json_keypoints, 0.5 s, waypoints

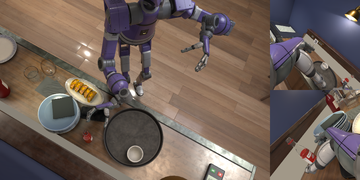R 542 -427 102, 80 -53 -27, -55 -83 1, 82, tips 15 -2 124, 21 96 126, 4 95 125, -12 96 122. L 421 92 383, 24 -86 -46, -97 -26 -3, 96, tips 15 12 123, 21 -106 124, 4 -106 125, -13 -107 122. Camera 873 -424 1333, -35 19 -92, 28 96 9
{"right": {"points": [445.7, -362.7, 134.1, 570.0, -384.3, 101.0, 513.7, -469.2, 102.0], "thumb": [15.0, -1.6, 124.0], "index": [20.7, 95.9, 125.5], "middle": [4.0, 94.6, 124.8], "ring": [-12.2, 95.9, 121.9]}, "left": {"points": [392.5, 195.0, 438.2, 365.2, 77.5, 381.5, 477.2, 107.2, 384.5], "thumb": [15.1, 12.0, 123.1], "index": [21.1, -105.6, 124.2], "middle": [4.0, -106.2, 125.3], "ring": [-12.5, -106.9, 121.5]}}

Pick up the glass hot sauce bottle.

{"right": {"points": [436.0, -367.3, 127.9, 559.5, -397.1, 99.9, 499.1, -477.6, 99.7], "thumb": [14.9, 0.1, 124.6], "index": [20.8, 94.7, 126.1], "middle": [4.0, 94.4, 124.7], "ring": [-12.3, 94.5, 122.0]}, "left": {"points": [392.7, 194.7, 437.9, 365.3, 77.2, 381.3, 477.4, 107.2, 383.9]}}
